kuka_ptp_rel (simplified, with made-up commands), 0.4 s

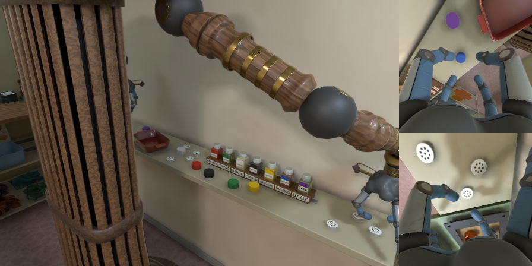R joints 94 65 -104 71 70 -70 46, 457 -786 918, 0 0 -100, 48 -88 0, 47, tips 0 -33 163, 146 0 157, 0 33 162, -146 0 157. L joints -75 -55 81 115 54 -97 100, 442 558 1036, 0 0 -100, 0 -100 0, 75, tips 0 47 179, 47 0 179, 0 -47 179, -47 0 179. Torso joints 575. Base. Camera -485 -783 1531, 71 59 -39, 64 -77 1

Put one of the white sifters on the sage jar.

R: PTP_REL {A1 -0.26, A2 -0.35, A3 0.01, A4 -0.66, A5 -0.14, A6 0.30, A7 -0.28}
R: GRIP(47.1)
